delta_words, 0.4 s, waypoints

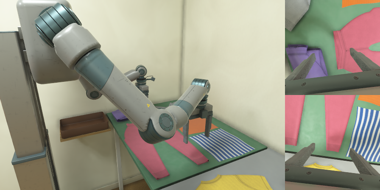R 250 513 820, 0 100 0, 92 0 40, 118. L -18 524 1258, 0 100 0, 42 0 -91, 118. Base. Camera 1414, -1 33 94, 100 3 0

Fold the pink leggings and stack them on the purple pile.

R right 3 down 15 away 1 tipaway 0 close 13 L right 24 down 12 near 14 ccw 18 close 13 B500500500
